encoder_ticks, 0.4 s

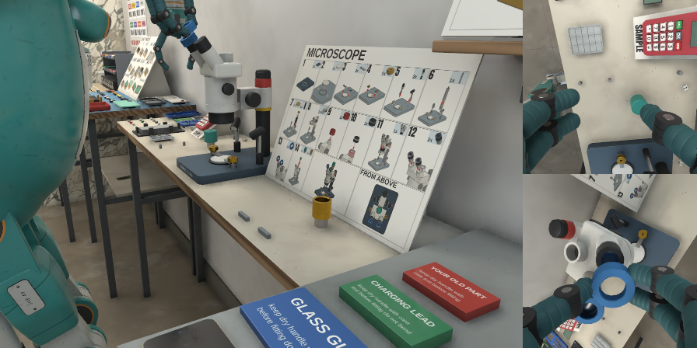R joints 121 45 -81 133 -96 86 89, 345 -26 329, 52 -1 -85, -76 -45 -46, 26, tips 0 -21 145, 12 23 146, -12 22 147. L joints 87 79 -76 109 -81 84 38, 429 294 229, -1 0 -100, 98 -17 -1, 51, tips 0 35 146, 12 -34 146, -12 -33 146. Torso joints 486. Base. Camera 34 -898 305, 46 83 -31, 87 -49 0
3427,2555,1124,3565,961,3031,3060,26,0,-21,145,12,23,146,-12,22,147,3041,2943,1178,3283,1124,3003,2485,51,0,35,146,12,-34,146,-12,-33,146,486,0,0,2048

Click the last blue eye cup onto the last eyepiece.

3399,2573,1105,3564,925,3020,3039,12,0,8,131,12,-2,137,-12,-4,136,3041,2944,1178,3283,1125,3003,2485,52,0,35,146,12,-34,146,-12,-34,146,486,0,0,2048
